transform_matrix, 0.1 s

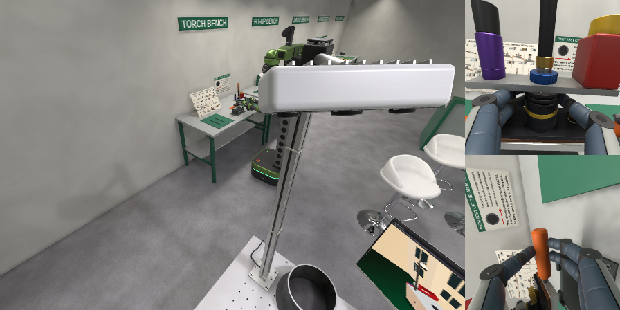R 574 -130 894, 91 -7 -42, -41 4 -91, 16, tips 0 -18 145, 12 15 145, -12 15 145. L 595 5 944, 100 -9 -2, -9 -100 -2, 39, tips 0 28 144, 12 -29 146, -12 -28 147. Base. Camera -793 2013 1866, 48 -65 -59, -80 -60 1
right matrix: -0.075 -0.414 0.907 0.574 -0.997 0.037 -0.065 -0.130 -0.007 -0.909 -0.416 0.894; gripper: 0.016; thumb: 0.000 -0.018 0.145; index: 0.012 0.015 0.145; middle: -0.012 0.015 0.145
left matrix: 0.018 -0.088 0.996 0.595 -0.023 -0.996 -0.087 0.005 1.000 -0.021 -0.020 0.944; gripper: 0.039; thumb: 0.000 0.028 0.144; index: 0.012 -0.029 0.146; middle: -0.012 -0.028 0.147
base: 0.000 0.000 0.000

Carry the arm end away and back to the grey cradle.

right matrix: -0.066 -0.413 0.908 0.577 -0.998 0.038 -0.055 -0.130 -0.012 -0.910 -0.415 0.867; gripper: 0.002; thumb: 0.000 0.010 0.131; index: 0.012 -0.008 0.134; middle: -0.012 -0.010 0.131
left matrix: 0.008 -0.082 0.997 0.596 -0.021 -0.996 -0.082 0.004 1.000 -0.021 -0.010 0.920; gripper: 0.024; thumb: 0.000 -0.004 0.131; index: 0.012 -0.002 0.137; middle: -0.012 -0.001 0.138
